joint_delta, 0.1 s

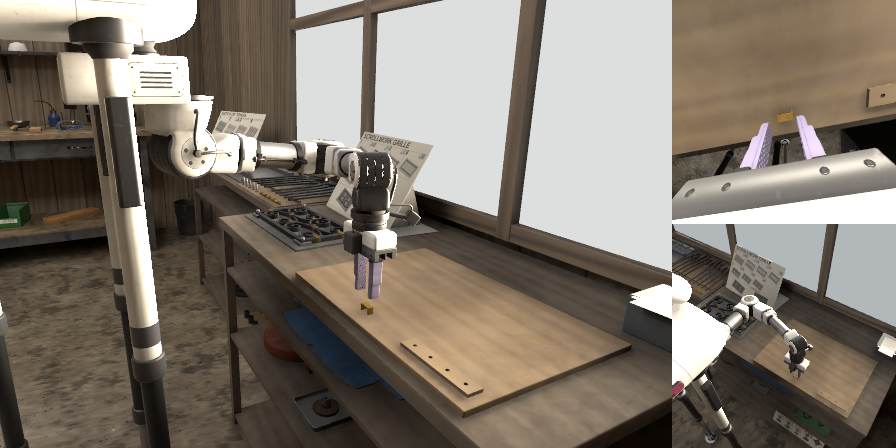R joints -14 82 88 125 95 96 -111, 499 -293 62, -1 0 -100, 0 -100 0, 36. Torso joints 620. Base. Camera 34 -1001 434, 47 84 -28, 87 -49 1

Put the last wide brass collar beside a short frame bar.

R502498504498505496500500 B500500500
